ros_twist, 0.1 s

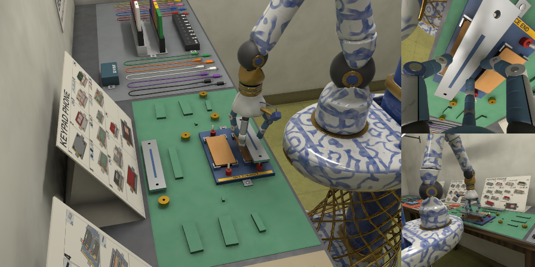R 335 -12 62, 0 0 -100, 100 -1 0, 48, tips 0 -37 147, 24 18 146, -23 18 146. Base. Camera 662 822 768, -18 -77 -62, -97 23 -1

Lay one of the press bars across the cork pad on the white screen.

twist: {linear: {x: 0.002, y: -0.003, z: -0.051}, angular: {x: 0.00, y: 0.00, z: 0.00}}
gripper: {position: 0.033}
thumb: {thumb_x: 0.000, thumb_y: 0.000, thumb_z: 0.000}
index: {index_x: 0.000, index_y: 0.000, index_z: 0.000}
middle: {middle_x: 0.000, middle_y: 0.000, middle_z: 0.000}
cmd_vel: {linear: {x: 0.000, y: 0.000}, angular: {z: 0.00}}
